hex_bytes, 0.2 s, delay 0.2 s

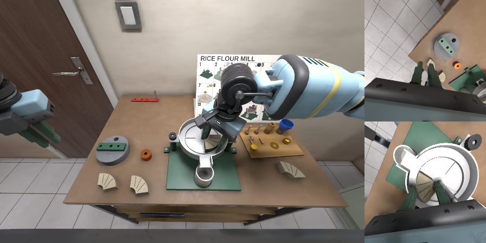R 102 359 250, -8 100 -1, -72 -5 69, 44. L -339 275 192, 0 100 0, 86 0 51, 15. Base. Head 0 47. Camera 475, 0 73 68, 100 0 0

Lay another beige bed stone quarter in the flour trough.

80F7C568F8007FE80F98A800800800800800800DD1800800800800800
